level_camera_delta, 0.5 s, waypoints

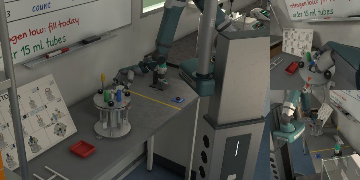R -55 724 1451, -40 71 -58, -84 -2 55, 20, tips 15 23 125, 16 71 126, 6 43 74. Base. Camera 956, 1 45 89, 100 -2 0

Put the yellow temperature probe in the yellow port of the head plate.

R467486599500522500501t500500500i500500500m500500499 B500500500
